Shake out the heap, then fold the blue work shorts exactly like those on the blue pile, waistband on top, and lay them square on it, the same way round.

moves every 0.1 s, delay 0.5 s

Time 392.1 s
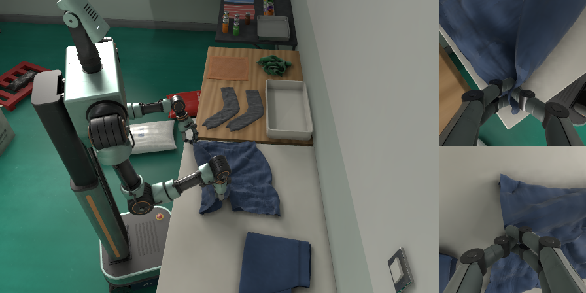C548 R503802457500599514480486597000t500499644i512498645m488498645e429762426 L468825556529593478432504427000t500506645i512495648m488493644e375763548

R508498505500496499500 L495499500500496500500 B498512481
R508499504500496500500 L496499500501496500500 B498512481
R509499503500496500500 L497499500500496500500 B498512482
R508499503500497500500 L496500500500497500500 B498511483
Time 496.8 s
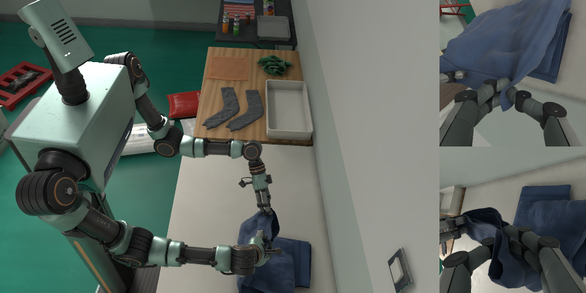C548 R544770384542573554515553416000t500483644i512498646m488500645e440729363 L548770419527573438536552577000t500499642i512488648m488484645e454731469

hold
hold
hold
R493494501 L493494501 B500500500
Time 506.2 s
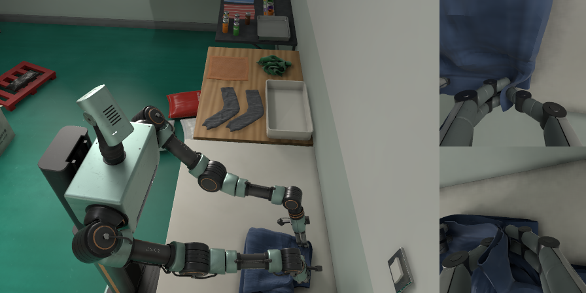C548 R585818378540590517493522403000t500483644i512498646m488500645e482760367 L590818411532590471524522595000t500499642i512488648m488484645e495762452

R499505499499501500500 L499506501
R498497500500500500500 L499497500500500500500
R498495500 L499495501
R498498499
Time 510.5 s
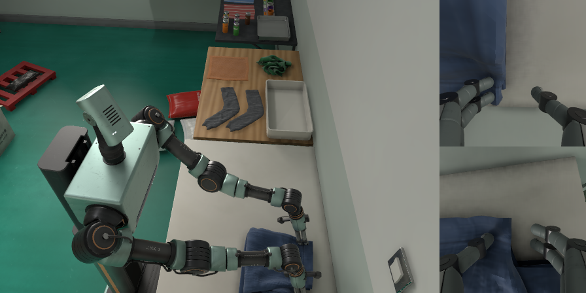C548 R583822366536593490482496402051t500464646i512533647m488532647e482759368 L592821421536593489518504598051t500534645i512466647m488466646e495761451

R497499490498500501500m500499500 L499499508502500499500i500500501
R497499494 Li500499500
R498499498499500500500 Li500498500
Rt500502499 L499499500
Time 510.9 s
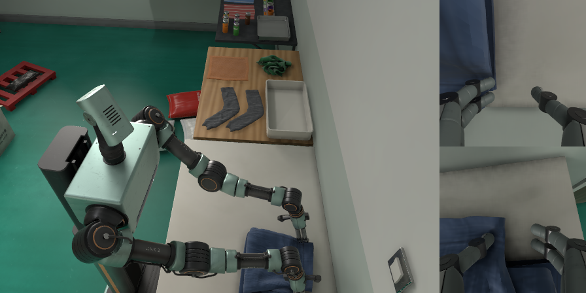C548 R582822362536593487481494402051t500465646i512533647m488533647e481760367 L593821424537593492517502599050t500534645i512467646m488467646e495762452

hold
R499498500t500497499i500504500m500505500 L499497501t500505500i500494500m500495500
R499491500501500499500t500486500i500513500m500513500 L498491503499500500500t500513500i500486500m500486500
R499484500503499499500t500475499i500521500m500521500 L497485504498501501500t500521500i500479500m500478500
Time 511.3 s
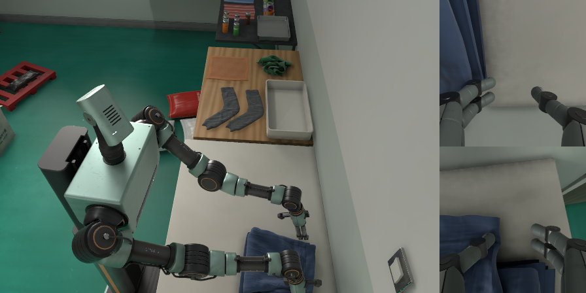C548 R581822358535592485481491402050t500466646i512533647m488533647e481761366 L593821427537593495516499599049t500534645i512468647m488467646e495763453

R499481500503499499500t500469498i500526500m500526500 L496482505498501501500t500526500i500475500m500474500
R499479500503499499500t500474500i500527500m500527500 L495481504497501501500
R498479500504498500500t500486501i500518499m500518499 L494481503496501502500
R499478500505498501500t500494501i500510499m500510499 L493480502495502503500
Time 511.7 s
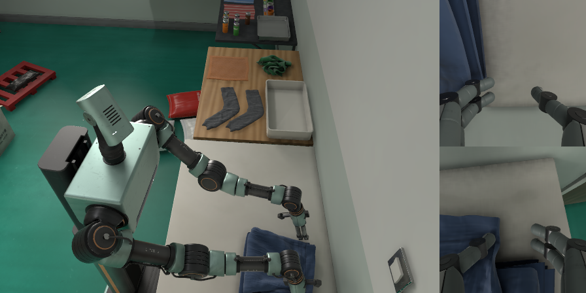C548 R581822357535592484480491402050t500466645i512534647m488534647e481761366 L593821427538593495516499599051t500535645i512466646m488467646e495762453

R499477500506499501500t500496500 L492479502495502504500t500501500
R498476501506498502500t500497500 L490478502494502504500i500499500
R497475503506498502500t500499500 L488477501493502504500
R497474504506498502500 L486477502493502505500
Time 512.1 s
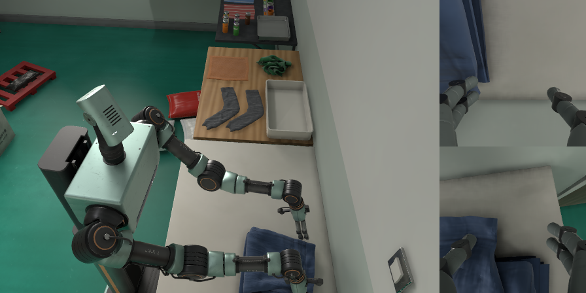C548 R582815358537592489481495402108t500435645i512560647m488561647e480762365 L592815429536593491517503598103t500561646i512441647m488441647e494764454

R497474504506498502500 L484478502494502505500
R497475505506498502500 L483479502494502505500
R496476506507498501500 L482480502493502505500
R496477507507498501500 L482480502493502504500
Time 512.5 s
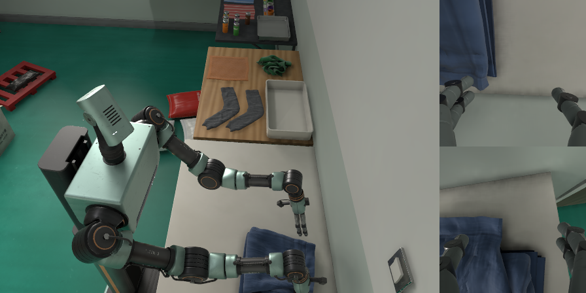C548 R581806358535594497484503401126t500428645i512570647m488570647e481761363 L589806429531593483520511597110t500564645i512438647m488437647e494765457

R496479508506498502500 L480482502494503504500
R496480508505499502500 L480484502495502504500
R496482507505499501500 L482486502495502504500
R496483507505499501500 L483487502495502504500
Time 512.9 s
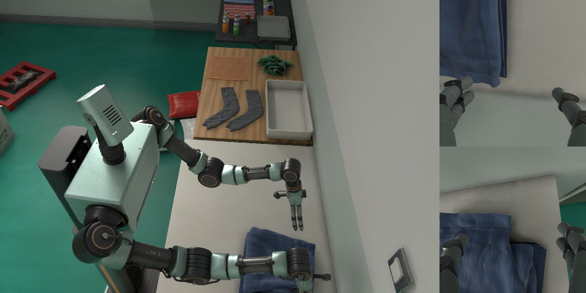C548 R581795360532594507487512402125t500428646i512570646m488570647e484757361 L583797430524593473521522595110t500565645i512437647m488437647e494766460

R496485507504498501500 L483488502495502504500
R496487506504498501500 L484490502496501503500
R497492503 L490494501
hold
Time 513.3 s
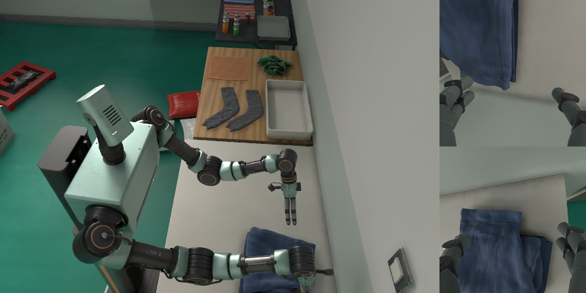C548 R579786364530594516489520403125t500428646i512570646m488570647e486755359 L575789430518592464523532592110t500565645i512437647m488437647e492769464

L498499499
hold
hold
hold
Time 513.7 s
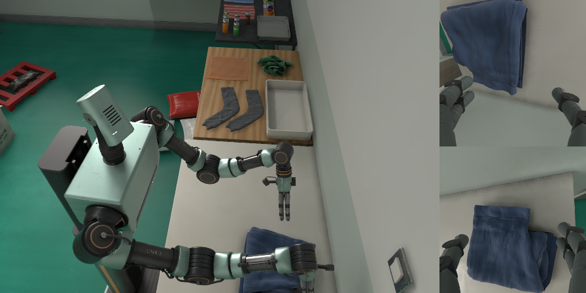C548 R578780367528593523491526404125t500428646i512570646m488570647e487753359 L568785431513590457523539589110t500565645i512437647m488437647e491770467

hold
R498499500
hold
hold
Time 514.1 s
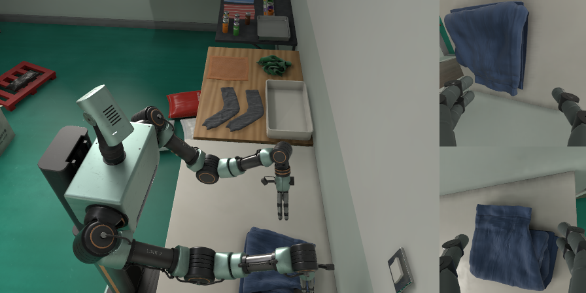C548 R578779367528593523491527404125t500428646i512570646m488570647e487752359 L567784431512589457523540589110t500565645i512437647m488437647e491771467

L502500496t500495500i500504500m500504500
L506501493501500499500t500487500i500512500m500512500
L507502492501500498500
L507502491501500497500t500491500i500512500m500512500
L506503491501499497500t500495500i500512500m500512500
L507503491502499498500i500512500m500512500
L507504491502499498500t500495500i500512500m500512500
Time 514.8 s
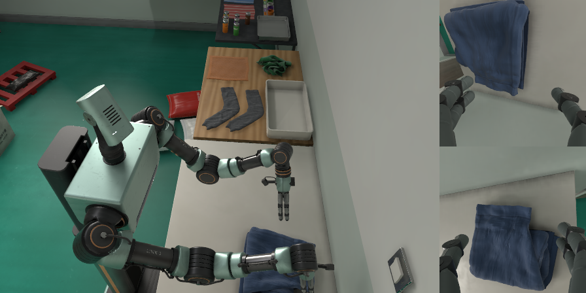C548 R578779367528593523491527404125t500428646i512570646m488570647e487753359 L568785430512589457523540589106t500562645i512439647m488439647e491770467

L508504490502500497500t500493500i500512500m500512500
L508505490501500497500t500491500i500512500m500512500
L508505490501499497500t500491500i500512500m500512500
L508506490502499497500t500490500i500512500m500512500
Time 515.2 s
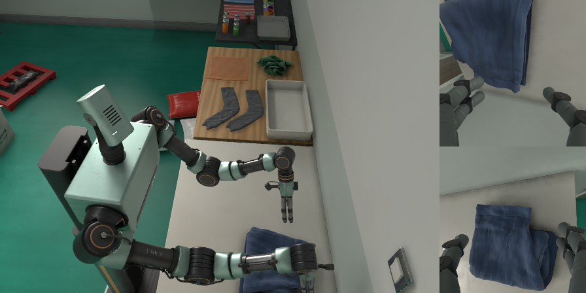C548 R578779367528593523491527404125t500428646i512570646m488570647e487753359 L572786426516590459524537590080t500551646i512454647m488454647e492769463

L508506489502499497500t500488500i500512500m500512500
L508507489502499497500t500488500i500512500m500512500
L508508489502499496500t500488500i500506500m500506500
L508508490502499496500t500488500i500505500m500505500
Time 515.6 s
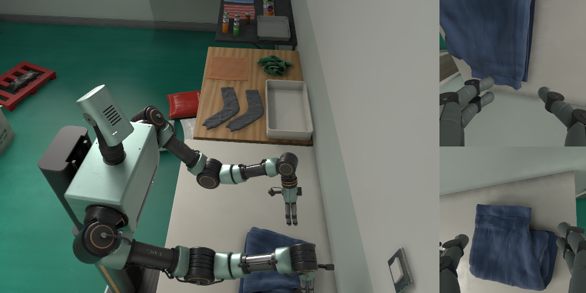C548 R578779367528593523491527404125t500428646i512570646m488570647e487753359 L576789422519590461524534591058t500543646i512468647m488468647e492767459

L508508489502499497500t500488500
L507508489502500497500t500493498i500508498m500508498
L507509490502500497500t500497500i500501500m500501500
L507509491502499497500t500494498i500505498m500505498
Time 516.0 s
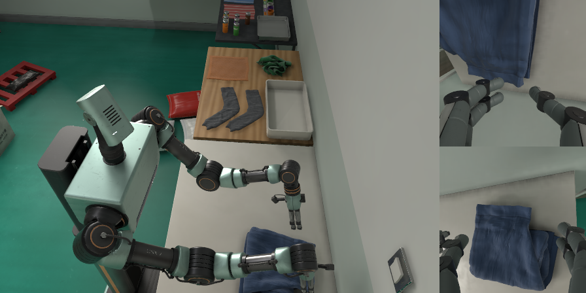C548 R578779367528593523491527404125t500428646i512570646m488570647e487753359 L580792417523591464525530592031t500530646i512481647m488481647e493766455

L506509491502499497500t500485494i500510496m500509496
L505510491502499497500t500498500i500501500m500501500
L505510492t500503502i500495502m500495502
L505510492501499498500
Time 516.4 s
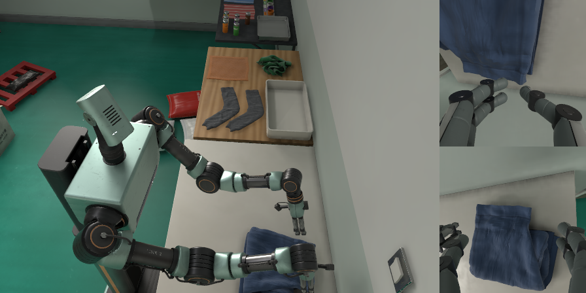C548 R578779367528593523491527404125t500428646i512570646m488570647e487753359 L584796413527590467525526593014t500518645i512487646m488487646e493764452

L505510493501499498500
L504510494502499498500
L504510494
L503510494501499499500
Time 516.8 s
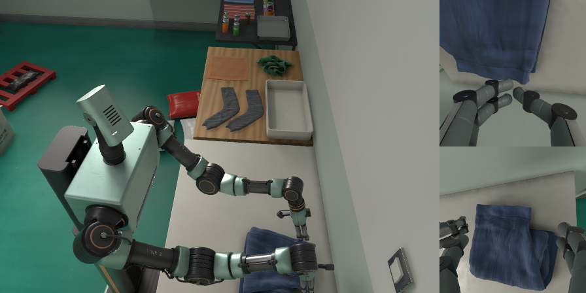C548 R578779367528593523491527404125t500428646i512570646m488570647e487753359 L587801409531590470525522594001t500510643i512492645m488491645e493762449

L502509495501499498500
L502509495
L502509495501500499500
L502509496501500499500
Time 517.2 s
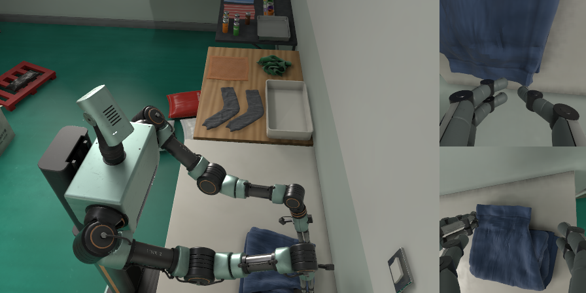C548 R578779367528593523491527404125t500428646i512570646m488570647e487753359 L590806406534590473524520595013t500516645i512485647m488485647e494760447

L501508497501499499500
L500504498501499499500
hold
hold
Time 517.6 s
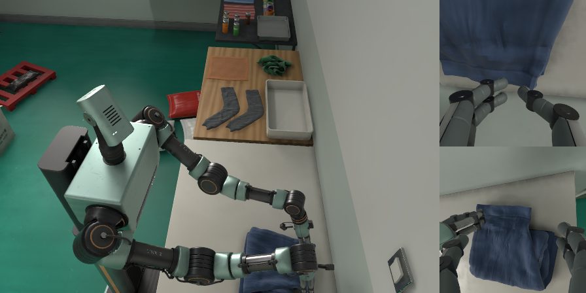C548 R578779367528593523491527404125t500428646i512570646m488570647e487753359 L592811403535590474524518595013t500516645i512485647m488485647e495758446

L498499501
hold
hold
hold
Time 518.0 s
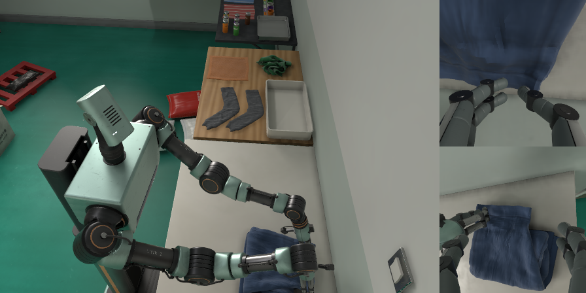C548 R578779367528593523491527404125t500428646i512570646m488570647e487753359 L593814402537590476523516596013t500516645i512485647m488485647e497755445

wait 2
L498500502
L497502502
L497503501
L498504500
L498504501
L498504501
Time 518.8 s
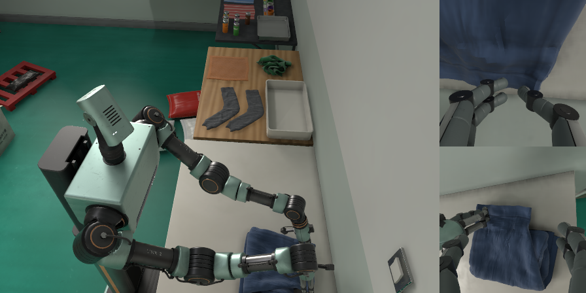C548 R578779367528593524491527404125t500428646i512570646m488570647e487753359 L593814402537590476523516596013t500516645i512485647m488485647e497755445

L498504501
L498504501
L497504501
L497504501
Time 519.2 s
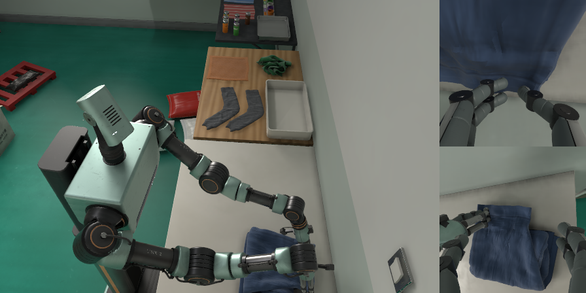C548 R578779367528593523491527404125t500428646i512570646m488570647e487753359 L592816402536590476523516596013t500516645i512485647m488485647e497756445

L497504501
L498504501
L498505501
L498504501t500501500
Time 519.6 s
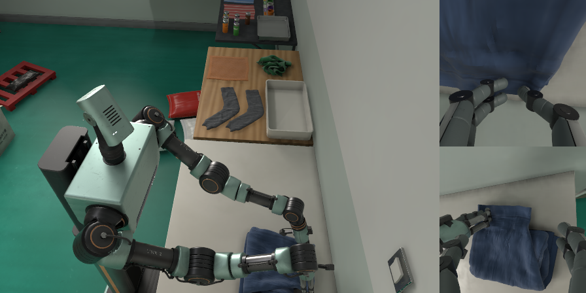C548 R578779367528593523491527404125t500428646i512570646m488570647e487753359 L592818402536590476523516596013t500516645i512485647m488485647e497756446

L497504501
L497505502
L498498501
hold
